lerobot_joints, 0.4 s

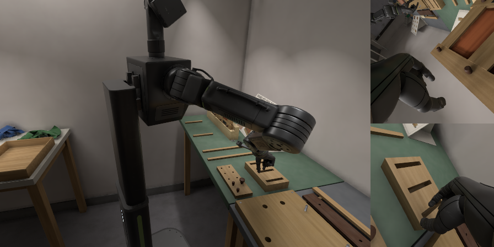R joints 67 69 -110 120 16 -48 77, 426 -269 103, -1 -7 -100, 99 15 -2, 14, tips 12 21 104, 13 58 106, 5 37 63, -8 34 56, -18 33 50. L joints 93 63 -123 70 25 54 -38, 630 339 336, 94 -33 -1, 33 93 18, 22, tips 12 -15 104, 13 -63 105, 6 -36 62, -8 -34 55, -17 -32 50. Torso joints 925. Base. Camera -227 -741 640, 44 81 -39, 88 -48 0
{"right_j1.pos": 66.9, "right_j2.pos": 68.6, "right_j3.pos": -110.2, "right_j4.pos": 119.8, "right_j5.pos": 15.9, "right_j6.pos": -47.7, "right_j7.pos": 77.4, "right_grip.pos": 17, "right_thumb_x.pos": 12.4, "right_thumb_y.pos": 20.8, "right_thumb_z.pos": 104.2, "right_index_x.pos": 13.0, "right_index_y.pos": 57.8, "right_index_z.pos": 105.9, "right_middle_x.pos": 5.5, "right_middle_y.pos": 36.8, "right_middle_z.pos": 62.5, "right_ring_x.pos": -8.3, "right_ring_y.pos": 33.9, "right_ring_z.pos": 55.8, "right_little_x.pos": -17.5, "right_little_y.pos": 33.0, "right_little_z.pos": 50.2, "left_j1.pos": 93.3, "left_j2.pos": 63.2, "left_j3.pos": -122.9, "left_j4.pos": 70.5, "left_j5.pos": 25.4, "left_j6.pos": 53.8, "left_j7.pos": -37.6, "left_grip.pos": 27, "left_thumb_x.pos": 12.4, "left_thumb_y.pos": -15.5, "left_thumb_z.pos": 104.2, "left_index_x.pos": 12.8, "left_index_y.pos": -63.5, "left_index_z.pos": 105.4, "left_middle_x.pos": 5.6, "left_middle_y.pos": -36.4, "left_middle_z.pos": 62.1, "left_ring_x.pos": -8.1, "left_ring_y.pos": -33.8, "left_ring_z.pos": 55.2, "left_little_x.pos": -17.4, "left_little_y.pos": -32.2, "left_little_z.pos": 49.5, "t1.pos": 924.9, "forward.pos": 0.0, "left.pos": 0.0, "turn_left.pos": 0.0}

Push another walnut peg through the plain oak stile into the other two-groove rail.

{"right_j1.pos": 66.2, "right_j2.pos": 77.8, "right_j3.pos": -115.5, "right_j4.pos": 124.7, "right_j5.pos": 13.5, "right_j6.pos": -30.1, "right_j7.pos": 59.7, "right_grip.pos": 17, "right_thumb_x.pos": 12.2, "right_thumb_y.pos": 20.8, "right_thumb_z.pos": 104.2, "right_index_x.pos": 13.0, "right_index_y.pos": 57.6, "right_index_z.pos": 105.9, "right_middle_x.pos": 5.4, "right_middle_y.pos": 36.9, "right_middle_z.pos": 62.9, "right_ring_x.pos": -7.6, "right_ring_y.pos": 33.9, "right_ring_z.pos": 55.3, "right_little_x.pos": -18.2, "right_little_y.pos": 33.0, "right_little_z.pos": 50.3, "left_j1.pos": 93.3, "left_j2.pos": 63.2, "left_j3.pos": -122.9, "left_j4.pos": 70.5, "left_j5.pos": 25.5, "left_j6.pos": 53.7, "left_j7.pos": -37.6, "left_grip.pos": 27, "left_thumb_x.pos": 13.2, "left_thumb_y.pos": -15.2, "left_thumb_z.pos": 104.2, "left_index_x.pos": 12.4, "left_index_y.pos": -63.8, "left_index_z.pos": 104.9, "left_middle_x.pos": 5.6, "left_middle_y.pos": -36.4, "left_middle_z.pos": 61.6, "left_ring_x.pos": -8.2, "left_ring_y.pos": -33.7, "left_ring_z.pos": 55.2, "left_little_x.pos": -17.2, "left_little_y.pos": -32.3, "left_little_z.pos": 49.6, "t1.pos": 924.9, "forward.pos": 0.0, "left.pos": 0.1, "turn_left.pos": 0.0}
